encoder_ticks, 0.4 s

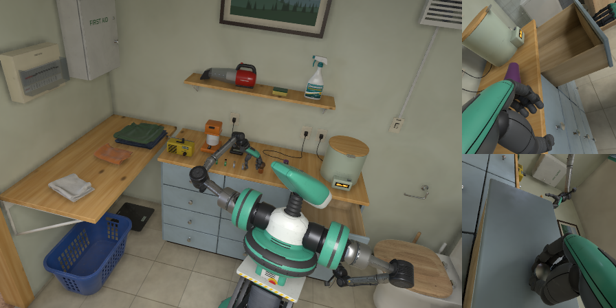R joints 72 74 -126 114 -120 -69 100, 409 -177 735, 97 25 -4, -20 84 50, 7, tips 16 37 122, 21 57 123, 5 61 123, -13 59 122, -27 61 109. L joints 111 83 -71 99 118 -85 -38, 485 350 1004, 1 0 -100, -52 86 0, 44, tips 15 -18 125, 21 -76 125, 4 -76 125, -12 -77 121, -28 -78 109. Torso joints 141. Base. Camera -970 -147 2011, 78 35 -52, 46 -88 10
2868,2885,619,3345,687,1259,3189,7,16,37,122,21,57,123,5,61,123,-13,59,122,-27,61,109,3311,2990,1243,3173,3395,1081,1619,44,15,-18,125,21,-76,125,4,-76,125,-12,-77,121,-28,-78,109,141,0,0,2048

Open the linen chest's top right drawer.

2861,2901,614,3359,678,1258,3185,0,17,62,111,21,46,119,5,52,120,-13,59,122,-27,61,109,3311,2992,1243,3174,3396,1081,1619,43,15,-18,125,21,-76,125,4,-76,125,-12,-77,122,-28,-79,109,141,0,0,2048
